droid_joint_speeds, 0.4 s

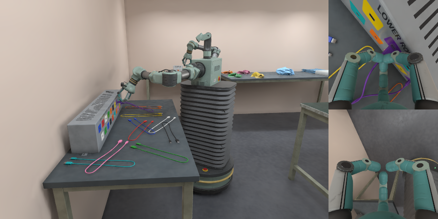R joints 147 71 -120 118 -121 115 24, 418 -412 269, 35 -13 -93, -87 32 -37, 13, tips 0 -14 133, 12 7 133, -12 7 133. L joints 120 94 -117 108 -149 93 19, 415 639 108, 38 42 -82, 76 37 54, 0, tips 0 6 133, 6 -2 134, -6 -2 134. Torso joints 272. Base. Camera -592 1688 487, 50 -81 -30, -85 -52 -2

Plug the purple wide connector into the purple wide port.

[0.00, 0.00, 0.00, 0.00, 0.00, 0.00, 0.00, 0.91, 0.000, 0.000, 0.000, 0.000, 0.000, 0.000, 0.000, 0.000, 0.000, -0.01, -0.01, -0.02, 0.00, -0.03, -0.07, 0.07, 0.83, 0.000, 0.000, 0.000, 0.000, 0.000, 0.000, 0.000, 0.000, 0.000, 0.000, 0.000, 0.000, 0.000]
